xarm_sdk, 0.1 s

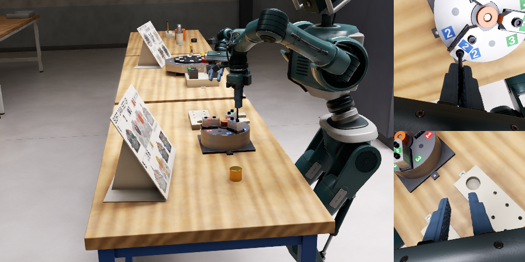R 402 -302 199, 31 55 -77, 86 -50 -1, 26. L 360 45 177, 0 0 -100, -57 -82 0, 6. Base. Camera 672 1836 692, -8 -94 -32, -100 9 -2
right.set_servo_cartesian([402.0, -302.2, 199.2, -179.3, -39.3, 59.2])
right.set_gripper_position(201)
left.set_servo_cartesian([359.8, 45.2, 177.1, -179.9, 0.2, -34.9])
left.set_gripper_position(43)
base.move(0.0, 0.0, 0.0)

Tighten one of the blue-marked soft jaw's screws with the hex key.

right.set_servo_cartesian([402.0, -302.1, 199.0, -179.3, -39.3, 59.2])
left.set_servo_cartesian([361.4, 46.4, 177.1, -179.9, 0.2, -63.9])
left.set_gripper_position(0)
base.move(-0.1, 0.1, 0.0)
